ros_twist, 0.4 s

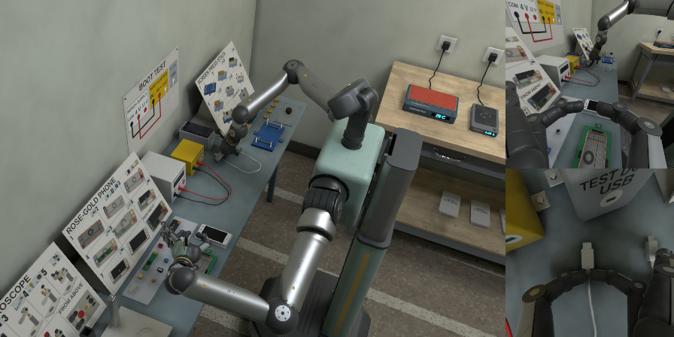R 592 -229 2, 34 -14 -93, -29 -96 3, 1, tips 0 -12 128, 23 96 135, 0 7 131, -23 103 128. L 451 344 190, 23 -95 -21, -97 -23 -2, 16, tips 0 18 129, 23 -102 129, 0 -16 131, -23 -102 129. Base. Camera -1 1288 1473, 21 -70 -68, -93 -36 9

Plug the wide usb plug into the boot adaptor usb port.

right_twist: {linear: {x: 0.000, y: 0.001, z: 0.010}, angular: {x: 0.01, y: 0.00, z: 0.00}}
right_gripper: {position: 0.000}
right_thumb: {thumb_x: 0.000, thumb_y: 0.000, thumb_z: 0.000}
right_index: {index_x: 0.000, index_y: -0.011, index_z: 0.006}
right_middle: {middle_x: 0.000, middle_y: 0.000, middle_z: 0.000}
right_ring: {ring_x: 0.000, ring_y: 0.000, ring_z: 0.000}
left_twist: {linear: {x: 0.000, y: 0.000, z: 0.000}, angular: {x: 0.00, y: 0.00, z: 0.00}}
left_gripper: {position: 0.016}
left_thumb: {thumb_x: 0.000, thumb_y: 0.000, thumb_z: 0.000}
left_index: {index_x: 0.000, index_y: 0.000, index_z: 0.000}
left_middle: {middle_x: 0.000, middle_y: 0.000, middle_z: 0.000}
left_ring: {ring_x: 0.000, ring_y: 0.000, ring_z: 0.000}
cmd_vel: {linear: {x: 0.000, y: 0.000}, angular: {z: 0.000}}
